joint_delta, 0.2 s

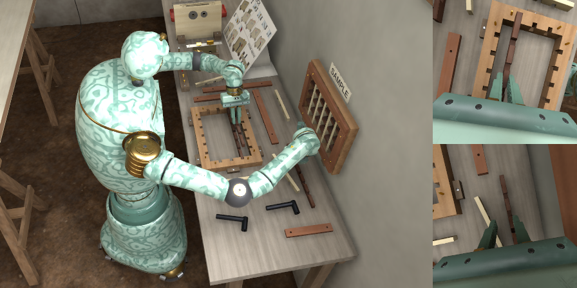R joints 86 32 -64 68 -125 101 -90, 644 -181 79, 11 37 -92, 99 0 12, 33. L joints 73 28 -57 111 -140 116 -54, 462 47 87, 1 -37 -93, -100 -1 -1, 11. Torso joints 257. Base. Camera 178 -981 1196, 12 63 -76, 98 -18 1

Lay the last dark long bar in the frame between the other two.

R485496502473499476483500 L474486491592470522577489 T501 B500500500
